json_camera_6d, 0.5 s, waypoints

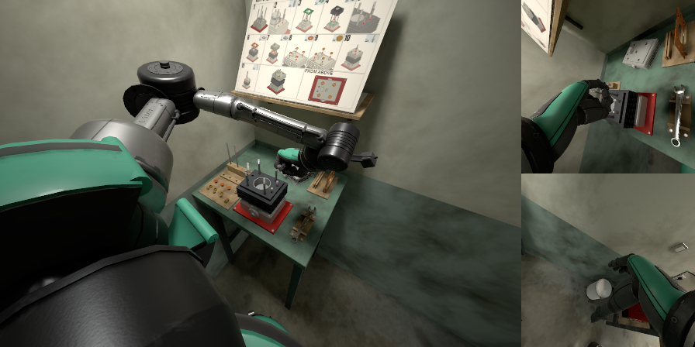R 567 192 -22, 4 75 66, 70 -49 51, 96, tips 15 -12 123, 21 106 124, 4 106 125, -13 107 122, -28 104 102. L 77 22 495, -27 71 65, 13 70 -70, 0, tips 33 -78 95, 29 -109 121, 5 -40 64, -10 -38 59, -22 -38 55. Base. Head 45 39. Camera 555, -4 -75 -66
{"right": {"position": [0.567, 0.192, -0.022], "rotation": [-0.710, -0.447, 0.544, 0.703, -0.493, 0.512], "gripper": 0.096, "thumb": [0.015, -0.012, 0.123], "index": [0.021, 0.106, 0.124], "middle": [0.004, 0.106, 0.125], "ring": [-0.013, 0.107, 0.122], "little": [-0.028, 0.104, 0.102]}, "left": {"position": [0.077, 0.022, 0.495], "rotation": [0.953, 0.109, 0.282, 0.128, 0.701, -0.702], "gripper": 0.000, "thumb": [0.033, -0.078, 0.095], "index": [0.029, -0.109, 0.121], "middle": [0.005, -0.040, 0.064], "ring": [-0.010, -0.038, 0.059], "little": [-0.022, -0.038, 0.055]}, "base": [0.000, 0.000, 0.000], "head": [0.781, 0.687]}

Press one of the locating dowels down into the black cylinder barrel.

{"right": {"position": [0.567, 0.192, -0.022], "rotation": [-0.710, -0.447, 0.544, 0.703, -0.493, 0.512], "gripper": 0.096, "thumb": [0.015, -0.012, 0.123], "index": [0.021, 0.106, 0.124], "middle": [0.004, 0.106, 0.125], "ring": [-0.013, 0.107, 0.122], "little": [-0.028, 0.104, 0.102]}, "left": {"position": [0.083, 0.027, 0.489], "rotation": [0.904, -0.178, 0.388, 0.420, 0.536, -0.732], "gripper": 0.000, "thumb": [0.033, -0.078, 0.095], "index": [0.029, -0.109, 0.121], "middle": [0.005, -0.040, 0.064], "ring": [-0.010, -0.038, 0.059], "little": [-0.022, -0.038, 0.055]}, "base": [0.000, 0.000, 0.000], "head": [0.783, 0.686]}
